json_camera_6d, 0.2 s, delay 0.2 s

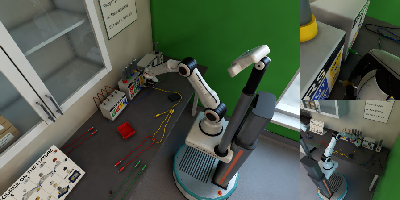R -38 -133 1728, -32 64 70, 52 -50 69, 0, tips 24 53 154, 26 80 156, 9 64 89, -15 61 79, -31 60 72. Base. Camera 2049, -7 -67 -73
{"arm": {"position": [-0.038, -0.133, 1.728], "rotation": [-0.793, -0.582, 0.176, 0.521, -0.499, 0.693], "gripper": 0.000, "thumb": [0.024, 0.053, 0.154], "index": [0.026, 0.080, 0.156], "middle": [0.009, 0.064, 0.089], "ring": [-0.015, 0.061, 0.079], "little": [-0.031, 0.060, 0.072]}, "base": [0.000, 0.000, 0.000]}

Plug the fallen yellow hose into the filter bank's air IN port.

{"arm": {"position": [-0.040, -0.135, 1.728], "rotation": [-0.783, -0.596, 0.180, 0.534, -0.494, 0.686], "gripper": 0.000, "thumb": [0.028, 0.076, 0.142], "index": [0.031, 0.056, 0.143], "middle": [0.009, 0.065, 0.085], "ring": [-0.015, 0.062, 0.076], "little": [-0.031, 0.061, 0.070]}, "base": [0.000, 0.000, 0.000]}
